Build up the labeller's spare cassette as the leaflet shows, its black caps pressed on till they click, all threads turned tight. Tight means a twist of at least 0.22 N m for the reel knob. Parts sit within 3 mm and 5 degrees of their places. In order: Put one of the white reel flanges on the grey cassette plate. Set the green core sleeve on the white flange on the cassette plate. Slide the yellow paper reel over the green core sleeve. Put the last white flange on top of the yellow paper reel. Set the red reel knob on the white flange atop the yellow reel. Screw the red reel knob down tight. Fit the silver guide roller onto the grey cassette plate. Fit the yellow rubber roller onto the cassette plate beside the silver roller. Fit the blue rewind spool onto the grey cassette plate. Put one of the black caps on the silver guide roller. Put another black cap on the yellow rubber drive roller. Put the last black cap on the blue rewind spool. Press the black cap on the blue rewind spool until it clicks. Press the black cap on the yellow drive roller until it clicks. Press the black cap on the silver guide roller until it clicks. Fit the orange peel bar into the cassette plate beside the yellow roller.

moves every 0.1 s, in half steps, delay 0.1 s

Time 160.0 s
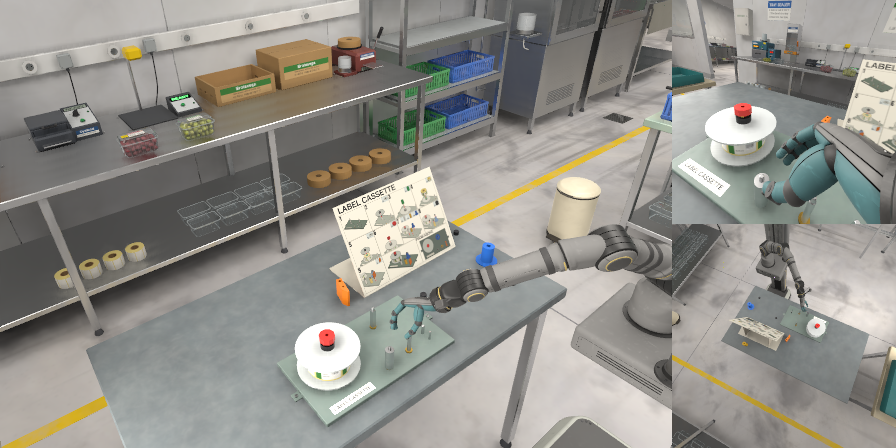C533 R531729474454579460435500576032t512517604i518561605m503562606e646669474

B506468535
B507463541
B508458546
B509454550
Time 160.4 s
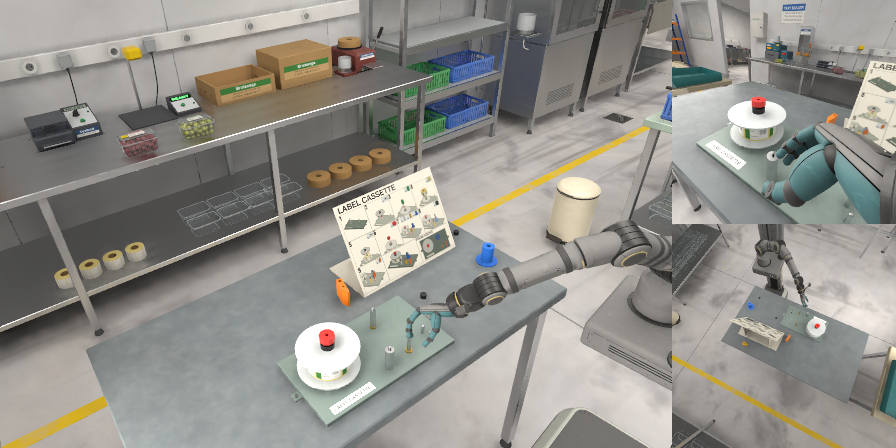C533 R541729466458579456427500569032t512517604i518561605m503562606e656669478

B511450555
B512446560
B513442564
B513439567
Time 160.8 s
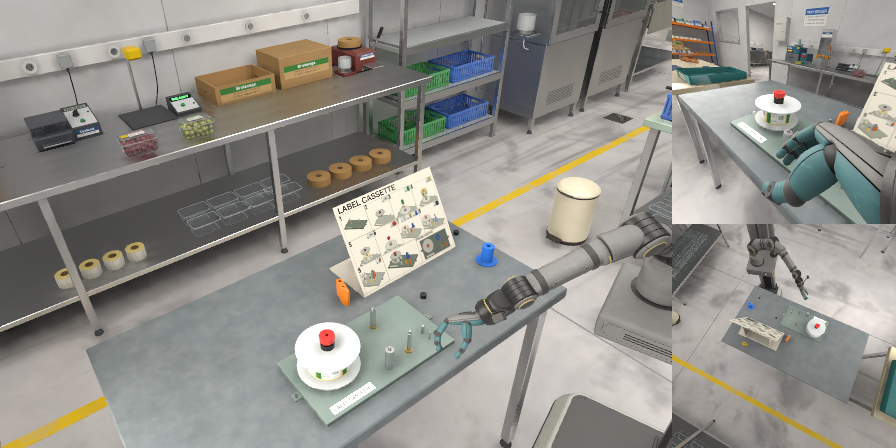C533 R559729455466579449417500556032t512517604i518561605m503562606e671669487

B514436570
B515433573
B516431576
B516430578
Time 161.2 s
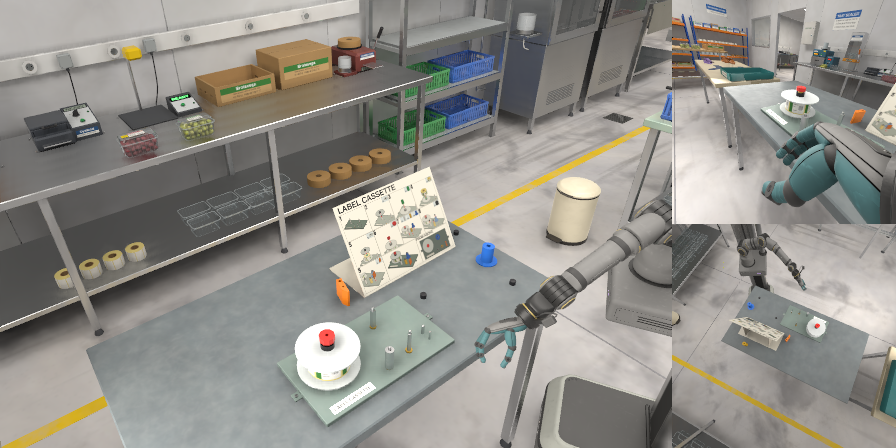C533 R585729447477579443407500538032t512517604i518561605m503562606e687669500

B517429579
B517428580
B517427580
B517427580
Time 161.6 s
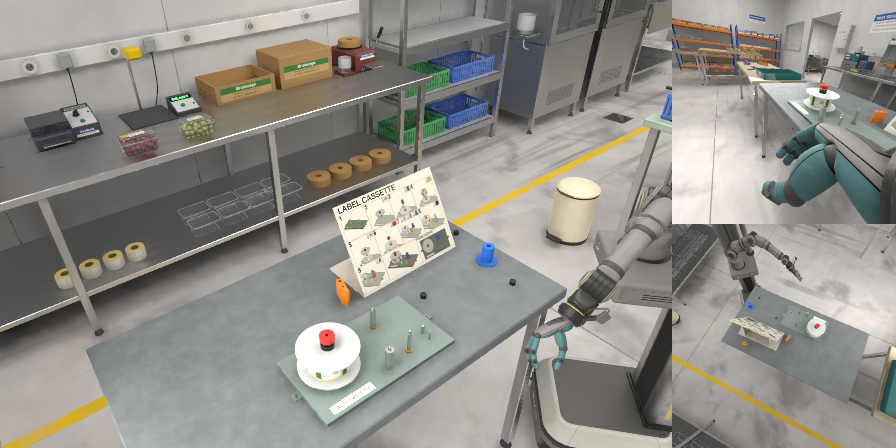C533 R614729444491579440401500515032t512517604i518561605m503562606e701669520

B517427580
B517428580
B517430578
B516432576
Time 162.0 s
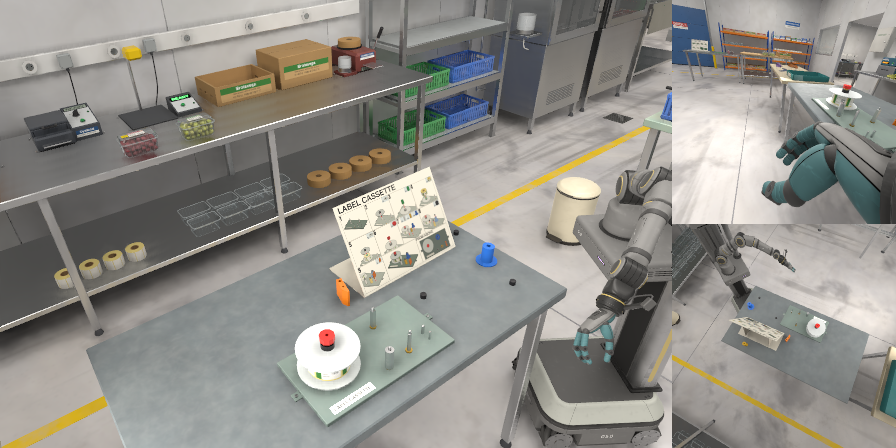C533 R645729448506579439400500491032t512517604i518561605m503562606e711669542

B515433574
B514435571
B514438568
B513442564
